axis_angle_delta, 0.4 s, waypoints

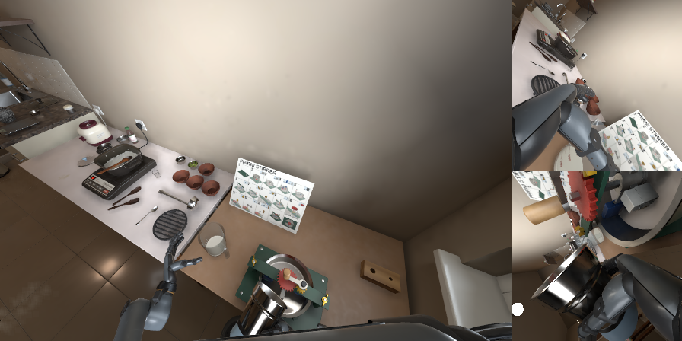R 167 -14 191, 18 79 59, 62 37 -69, 89, tips 15 -10 122, 28 96 125, 6 94 125, -17 93 121. L 410 240 186, 68 -73 -4, -73 -68 2, 96, tips 17 26 116, 30 -119 116, 6 -120 117, -19 -119 114. Base. Head -4 46. Camera 131 -6 894, 69 -5 -72, -7 -100 0

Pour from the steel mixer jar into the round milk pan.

right position: 0.2 -0.2 0.2; rotation: 0.69 0.72 0.00 7.2; gripper: 7.3; thumb: 0.2 3.1 0.4; index: -0.1 -1.8 0.1; middle: 0.0 -2.0 -0.2; ring: 0.0 -0.5 0.0
left position: 0.0 0.0 0.0; thumb: 0.0 0.0 0.0; index: 0.0 0.1 0.1; middle: 0.0 0.0 0.0; ring: 0.0 0.1 0.0
base: 0.0 0.0 0.0
